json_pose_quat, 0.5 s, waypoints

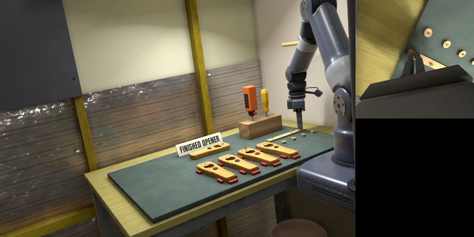R 470 -187 44, 0 0 -100, -72 70 0, 8. Base. Camera -534 847 437, 89 -41 -20, -44 -88 -15
{"arm": {"position": [0.470, -0.187, 0.044], "rotation": [0.000, -0.389, 0.921, 0.002], "gripper": 0.008}, "base": [0.000, 0.000, 0.000]}

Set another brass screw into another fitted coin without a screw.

{"arm": {"position": [0.459, -0.140, 0.089], "rotation": [0.002, -0.389, 0.921, 0.001], "gripper": 0.005}}
